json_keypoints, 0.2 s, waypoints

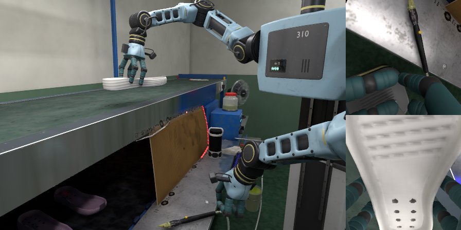R 506 -381 1168, 22 5 -97, -24 97 0, 77, tips 19 -45 131, 19 48 131, -19 42 131, -19 -41 131. L 332 -17 814, 14 -49 -86, -29 -85 43, 0, tips 1 0 132, 19 -13 106, -19 -13 105, -19 12 106. Camera 718 503 1220, -39 -90 -21, -92 40 0
{"right": {"points": [480.1, -387.1, 1284.5, 518.0, -428.4, 1167.8, 494.6, -333.9, 1167.3], "thumb": [18.5, -45.1, 130.8], "index": [18.6, 48.4, 131.3], "middle": [-18.6, 42.0, 130.9], "ring": [-18.6, -41.2, 131.4]}, "left": {"points": [315.3, 41.7, 917.4, 328.8, -25.1, 818.2, 334.6, -8.1, 809.5], "thumb": [1.2, -0.1, 132.4], "index": [18.6, -12.8, 105.7], "middle": [-18.6, -12.9, 105.0], "ring": [-18.6, 12.5, 105.6]}}

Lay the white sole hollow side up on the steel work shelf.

{"right": {"points": [469.2, -381.9, 1284.6, 505.7, -412.6, 1167.0, 482.6, -333.0, 1168.2], "thumb": [18.6, -13.9, 125.9], "index": [18.6, -1.8, 120.3], "middle": [-18.6, -4.6, 116.2], "ring": [-18.6, 3.9, 117.3]}, "left": {"points": [315.0, 41.8, 917.5, 328.6, -25.0, 818.2, 334.4, -7.9, 809.5], "thumb": [1.1, 0.0, 132.3], "index": [18.6, -13.1, 106.0], "middle": [-18.6, -13.2, 105.7], "ring": [-18.6, 12.8, 105.7]}}
